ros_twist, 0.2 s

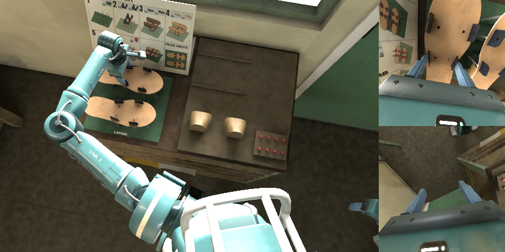R 327 -362 1038, 0 -1 -100, 0 100 -1, 80. L 392 588 978, 0 0 -100, -96 -27 0, 68. Base. Camera 97 150 1951, 23 12 -97, 48 -88 0

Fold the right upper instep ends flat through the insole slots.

right_twist: {linear: {x: 0.000, y: 0.000, z: 0.000}, angular: {x: 0.00, y: 0.00, z: 0.00}}
right_gripper: {position: 0.080}
left_twist: {linear: {x: 0.005, y: -0.009, z: -0.007}, angular: {x: 0.01, y: 0.00, z: -0.04}}
left_gripper: {position: 0.059}
cmd_vel: {linear: {x: 0.000, y: 0.000}, angular: {z: 0.00}}
